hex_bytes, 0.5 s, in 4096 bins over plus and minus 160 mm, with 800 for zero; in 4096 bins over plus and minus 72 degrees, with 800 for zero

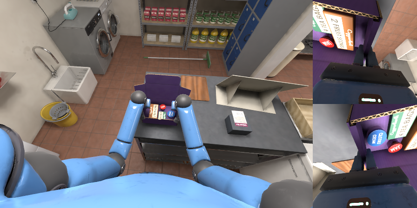R 140 733 443, 4 93 37, -99 0 10, 13. L -79 733 465, 4 93 37, -99 0 10, 13. Base. Camera 837, 0 83 55, 100 0 0

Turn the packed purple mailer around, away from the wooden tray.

8BE8069DC800800800FF38BD8099E5800800800FFF800800800
